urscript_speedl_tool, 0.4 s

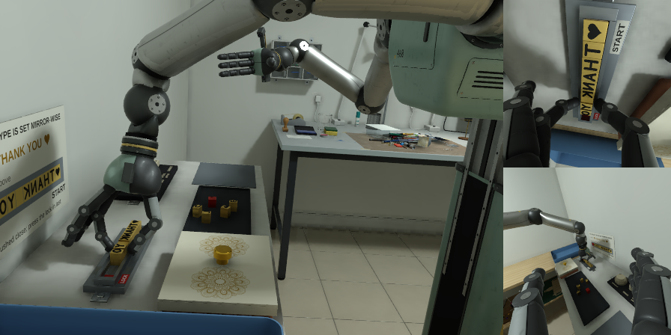R -11 28 1111, -45 7 -89, -88 12 45, 126, tips 0 -75 145, 23 74 147, 0 74 147, -23 74 147. L -192 315 604, -9 94 -34, 99 11 2, 20, tips 0 19 144, 23 -82 143, 0 -19 146, -23 -77 145. Base. Camera 1152, 2 27 96, 100 -7 0

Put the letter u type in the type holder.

speedl(in_tool([0.000, 0.000, 0.000, 0.00, 0.00, 0.00]), a=5) # right
rq_move(0) # right
set_thumb([0.000, 0.000, 0.000]) # right
set_index([0.000, 0.000, 0.000]) # right
set_middle([0.000, 0.000, 0.000]) # right
set_ring([0.000, 0.000, 0.000]) # right
speedl(in_tool([-0.009, 0.000, -0.048, 0.00, 0.02, 0.07]), a=5) # left
rq_move(206) # left
set_thumb([0.000, -0.001, -0.001]) # left
set_index([0.000, -0.031, -0.020]) # left
set_middle([0.000, 0.000, 0.000]) # left
set_ring([0.000, -0.041, -0.022]) # left
set_base([0.000, 0.000, 0.000])
